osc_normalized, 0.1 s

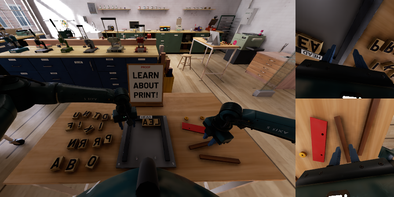R 359 -304 53, 0 0 -100, -98 -21 0, 27. L 435 110 66, 0 0 -100, -23 97 0, 55. Base. Head 0 40. Camera 114 0 534, 77 0 -64, 0 -100 0

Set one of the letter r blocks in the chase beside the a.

[0.000, 0.000, 0.000, 0.000, 0.000, 0.000, 0.52, -0.050, 0.106, 0.003, 0.001, 0.000, -0.293, 0.00, 0.000, 0.000, 0.000, 0.000, 0.000]
